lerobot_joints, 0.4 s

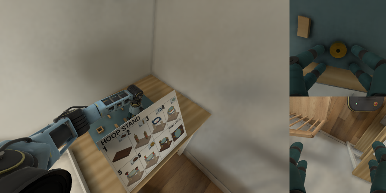R joints -31 83 61 131 -75 115 129, 308 -361 370, 0 0 -100, 0 100 0, 112, tips 19 -66 131, 19 66 131, -19 66 131, -19 -66 131. L joints 45 29 -54 67 -129 83 13, 535 231 24, 0 1 -100, 97 -25 0, 44, tips 18 30 131, 19 -30 131, -19 -29 131, -19 30 131. Torso joints 779. Base. Head 20 46. Camera 129 27 681, 65 24 -72, 34 -94 0
{"right_j1.pos": -31.5, "right_j2.pos": 83.3, "right_j3.pos": 60.6, "right_j4.pos": 130.9, "right_j5.pos": -74.6, "right_j6.pos": 115.4, "right_j7.pos": 129.3, "right_grip.pos": 100, "right_thumb_x.pos": 18.6, "right_thumb_y.pos": -65.8, "right_thumb_z.pos": 131.2, "right_index_x.pos": 18.6, "right_index_y.pos": 65.7, "right_index_z.pos": 131.2, "right_middle_x.pos": -18.6, "right_middle_y.pos": 65.7, "right_middle_z.pos": 131.2, "right_ring_x.pos": -18.6, "right_ring_y.pos": -65.7, "right_ring_z.pos": 131.2, "left_j1.pos": 44.5, "left_j2.pos": 29.1, "left_j3.pos": -54.1, "left_j4.pos": 66.9, "left_j5.pos": -129.3, "left_j6.pos": 83.0, "left_j7.pos": 13.1, "left_grip.pos": 39, "left_thumb_x.pos": 18.4, "left_thumb_y.pos": 30.1, "left_thumb_z.pos": 130.9, "left_index_x.pos": 18.6, "left_index_y.pos": -29.8, "left_index_z.pos": 131.3, "left_middle_x.pos": -18.6, "left_middle_y.pos": -29.4, "left_middle_z.pos": 130.8, "left_ring_x.pos": -18.6, "left_ring_y.pos": 29.9, "left_ring_z.pos": 131.2, "t1.pos": 779.4, "forward.pos": 0.0, "left.pos": 0.0, "turn_left.pos": 0.0, "pan.pos": 20.0, "tilt.pos": 45.7}

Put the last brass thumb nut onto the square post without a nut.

{"right_j1.pos": -31.5, "right_j2.pos": 83.3, "right_j3.pos": 60.6, "right_j4.pos": 130.8, "right_j5.pos": -74.5, "right_j6.pos": 115.4, "right_j7.pos": 129.3, "right_grip.pos": 100, "right_thumb_x.pos": 18.6, "right_thumb_y.pos": -65.8, "right_thumb_z.pos": 131.2, "right_index_x.pos": 18.6, "right_index_y.pos": 65.7, "right_index_z.pos": 131.2, "right_middle_x.pos": -18.6, "right_middle_y.pos": 65.7, "right_middle_z.pos": 131.2, "right_ring_x.pos": -18.6, "right_ring_y.pos": -65.7, "right_ring_z.pos": 131.2, "left_j1.pos": 44.4, "left_j2.pos": 29.2, "left_j3.pos": -54.1, "left_j4.pos": 67.1, "left_j5.pos": -129.4, "left_j6.pos": 82.8, "left_j7.pos": 13.2, "left_grip.pos": 21, "left_thumb_x.pos": 18.4, "left_thumb_y.pos": 18.1, "left_thumb_z.pos": 130.9, "left_index_x.pos": 18.6, "left_index_y.pos": -17.8, "left_index_z.pos": 131.3, "left_middle_x.pos": -18.6, "left_middle_y.pos": -17.4, "left_middle_z.pos": 130.9, "left_ring_x.pos": -18.6, "left_ring_y.pos": 17.9, "left_ring_z.pos": 131.2, "t1.pos": 779.4, "forward.pos": 0.0, "left.pos": -0.1, "turn_left.pos": 0.0, "pan.pos": 19.9, "tilt.pos": 45.8}
